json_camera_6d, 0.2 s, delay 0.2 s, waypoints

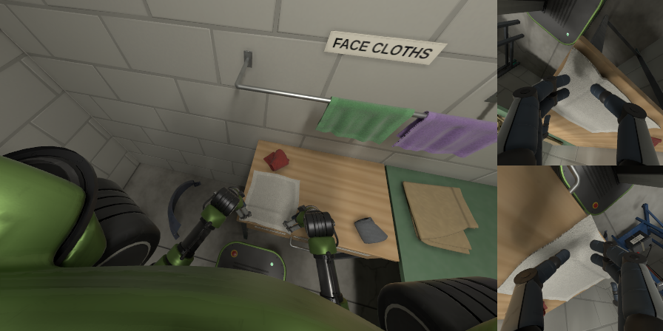R 185 243 767, -35 42 84, -71 46 -53, 30, tips 0 -24 146, 12 23 147, -12 23 147. L -15 197 794, 36 57 74, -29 -69 67, 30, tips 0 24 146, 12 -23 146, -12 -23 147. Base. Head 14 60. Camera 1638, 0 -50 -87
{"right": {"position": [0.185, 0.243, 0.767], "rotation": [0.605, 0.784, -0.134, -0.713, 0.460, -0.530], "gripper": 0.030, "thumb": [0.000, -0.024, 0.146], "index": [0.012, 0.023, 0.147], "middle": [-0.012, 0.023, 0.147]}, "left": {"position": [-0.015, 0.197, 0.794], "rotation": [-0.886, 0.456, 0.087, -0.288, -0.687, 0.668], "gripper": 0.030, "thumb": [0.000, 0.024, 0.146], "index": [0.012, -0.023, 0.146], "middle": [-0.012, -0.023, 0.147]}, "base": [0.000, 0.000, 0.000], "head": [0.243, 1.046]}

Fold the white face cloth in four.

{"right": {"position": [0.173, 0.250, 0.772], "rotation": [0.904, 0.403, -0.143, -0.418, 0.764, -0.491], "gripper": 0.030, "thumb": [0.000, -0.024, 0.146], "index": [0.012, 0.023, 0.147], "middle": [-0.012, 0.023, 0.147]}, "left": {"position": [-0.009, 0.206, 0.797], "rotation": [-0.995, -0.009, 0.103, 0.064, -0.840, 0.539], "gripper": 0.030, "thumb": [0.000, 0.025, 0.146], "index": [0.012, -0.023, 0.146], "middle": [-0.012, -0.023, 0.147]}, "base": [0.000, 0.001, 0.000], "head": [0.244, 1.046]}
